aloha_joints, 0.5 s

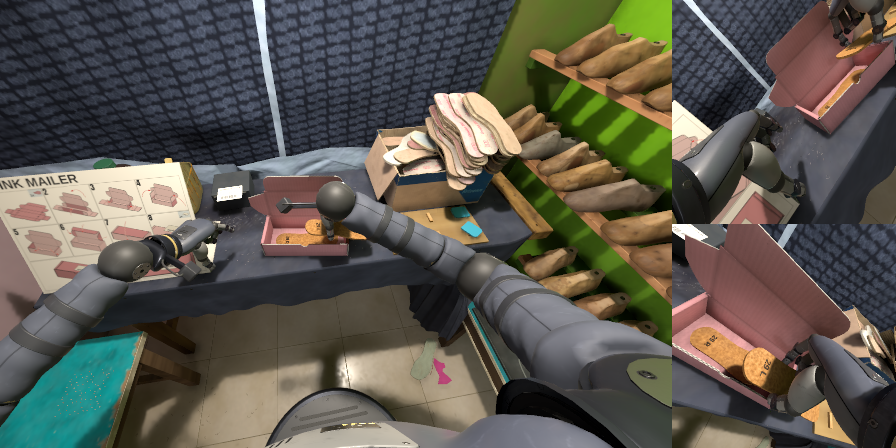R joints 44 20 -55 103 15 -96 62, 556 -75 852, -1 -2 -100, 99 -15 -1, 33, tips 15 13 124, 15 77 125, 7 45 63, -10 42 56, -22 41 51. L joints 21 52 -34 113 45 -45 14, 540 211 848, 23 -14 -96, -84 46 -27, 61, tips 15 5 124, 15 -99 126, 6 -44 75, -10 -40 66, -21 -39 59. Torso joints 671. Base. Head -10 50. Camera 126 -14 1378, 63 -11 -77, -17 -98 0
[0.373, 0.916, -0.592, 1.968, 0.778, -0.784, 0.241, 0.64, 0.015, 0.005, 0.124, 0.015, -0.099, 0.126, 0.006, -0.044, 0.075, -0.010, -0.040, 0.066, -0.021, -0.039, 0.059, 0.774, 0.350, -0.956, 1.795, 0.259, -1.675, 1.075, 0.34, 0.015, 0.013, 0.124, 0.015, 0.077, 0.125, 0.007, 0.045, 0.063, -0.010, 0.042, 0.056, -0.022, 0.041, 0.051, 0.671, 0.000, 0.000, 0.000, -0.176, 0.872]

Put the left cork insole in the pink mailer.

[0.376, 0.916, -0.592, 1.970, 0.781, -0.787, 0.241, 0.64, 0.015, 0.005, 0.124, 0.015, -0.099, 0.126, 0.006, -0.044, 0.075, -0.010, -0.040, 0.066, -0.021, -0.039, 0.060, 0.839, 0.104, -1.026, 1.495, 0.174, -1.602, 1.142, 0.18, 0.016, 0.022, 0.123, 0.016, 0.068, 0.124, 0.007, 0.045, 0.063, -0.011, 0.042, 0.056, -0.021, 0.041, 0.051, 0.669, 0.000, 0.000, 0.000, -0.176, 0.872]
